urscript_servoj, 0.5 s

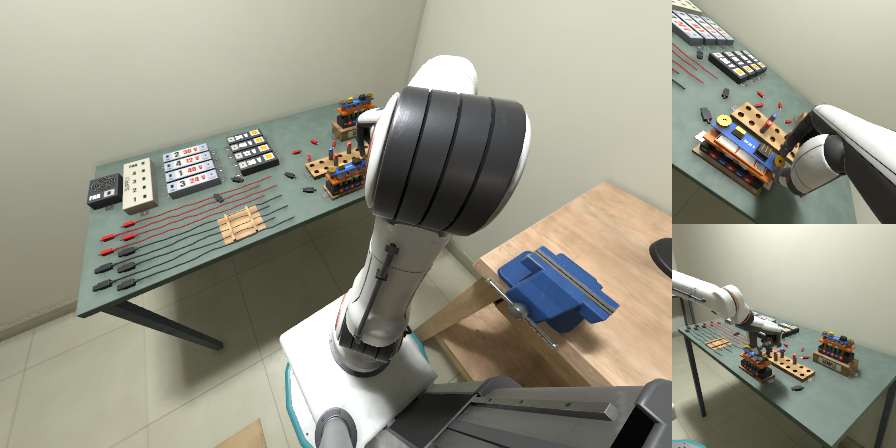R joints 51 0 110 27 57 -90, 489 -319 116, 7 -1 -100, 100 1 7, 7, tips 19 47 177, 23 87 178, 9 63 99, -14 58 89, -30 58 80. Torso joints 351. Base. Camera 3 115 589, 50 -32 -80, -54 -84 0
servoj([0.8863, 0.0011, 1.9279, 0.4749, 1.0015, -1.5653])
rq_move(243)
set_thumb([0.019, 0.047, 0.177])
set_index([0.023, 0.087, 0.178])
set_middle([0.009, 0.063, 0.099])
set_ring([-0.014, 0.058, 0.089])
set_little([-0.030, 0.058, 0.080])
set_torso([0.351])
set_base([0.000, 0.000, 0.0000])

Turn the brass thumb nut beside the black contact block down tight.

servoj([0.8853, -0.0004, 1.9300, 0.4765, 1.0028, -1.5637])
rq_move(236)
set_thumb([0.009, 0.045, 0.177])
set_index([0.033, 0.088, 0.178])
set_little([-0.030, 0.058, 0.079])
set_base([0.000, 0.000, 0.0001])
